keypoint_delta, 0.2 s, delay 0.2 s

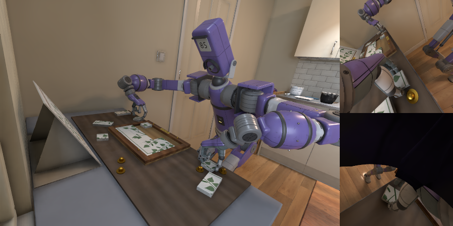R -163 340 978, 0 100 0, 92 0 -39, 56, tips 15 11 124, 24 82 125, 6 83 125, -10 40 66. L 199 358 544, 0 100 0, 66 0 -75, 46, tips 15 -14 125, 24 -74 126, 7 -75 126, -10 -40 66. Base. Camera 383, 3 30 95, 99 -11 0

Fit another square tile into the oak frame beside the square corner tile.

R500500500496500502504500498t500500500i500500500r500500499 L500492500490501512511501487t501485497i499505498m500506497r500500495 B500500500
